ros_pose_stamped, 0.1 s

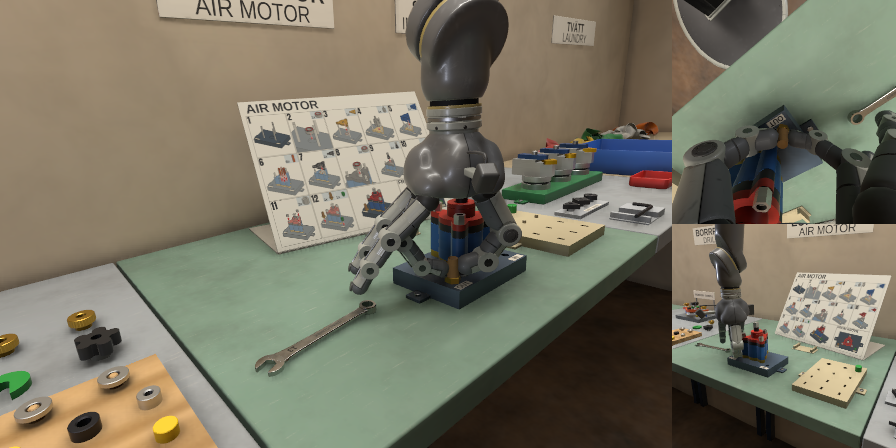R 447 27 36, 0 0 -100, 61 79 0, 8, tips 0 -18 157, 30 118 162, 0 14 159, -30 117 163. Base. Camera 160 424 250, 76 -58 -28, -62 -78 -7
pose: {position: {x: 0.4473, y: 0.0269, z: 0.0362}, orientation: {x: 0.324, y: 0.946, z: 0.000, w: 0.001}}
gripper: {position: 0.0084}
thumb: {thumb_x: 0.0000, thumb_y: -0.0182, thumb_z: 0.1571}
index: {index_x: 0.0303, index_y: 0.1180, index_z: 0.1617}
middle: {middle_x: 0.0000, middle_y: 0.0135, middle_z: 0.1592}
ring: {ring_x: -0.0303, ring_y: 0.1170, ring_z: 0.1630}
base: {forward: 0.0000, left: 0.0000, turn_left: 0.000}

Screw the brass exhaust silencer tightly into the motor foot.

pose: {position: {x: 0.4474, y: 0.0270, z: 0.0362}, orientation: {x: 0.400, y: 0.916, z: 0.000, w: 0.001}}
gripper: {position: 0.0000}
thumb: {thumb_x: 0.0000, thumb_y: -0.0023, thumb_z: 0.1482}
index: {index_x: 0.0303, index_y: 0.1102, index_z: 0.1671}
middle: {middle_x: 0.0000, middle_y: -0.0105, middle_z: 0.1443}
ring: {ring_x: -0.0303, ring_y: 0.1091, ring_z: 0.1684}
base: {forward: -0.0001, left: 0.0000, turn_left: 0.000}
